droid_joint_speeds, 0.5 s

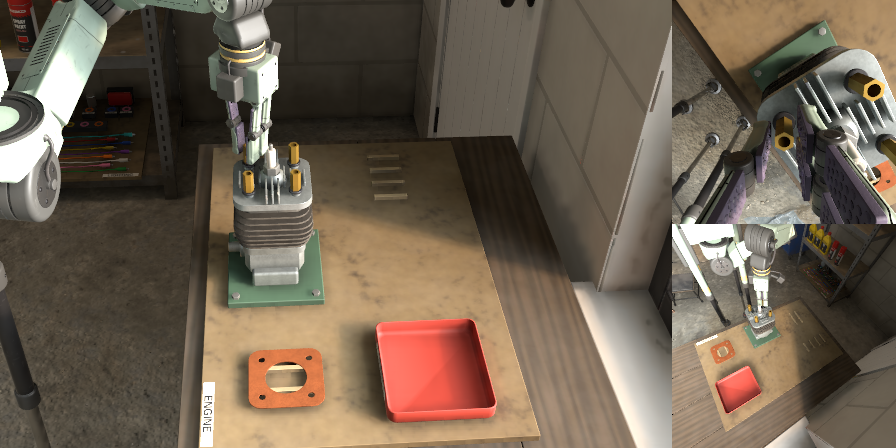R joints -79 108 59 120 57 105 -109, 558 73 236, 0 -1 -100, 85 -53 1, 19. Torso joints 619. Base. Camera 593 -1036 1005, 7 76 -64, 100 -7 2

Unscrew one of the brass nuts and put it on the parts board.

[0.01, 0.00, 0.00, -0.01, 0.00, 0.01, 2.17, 0.84, -0.002, 0.000, 0.000, 0.000]
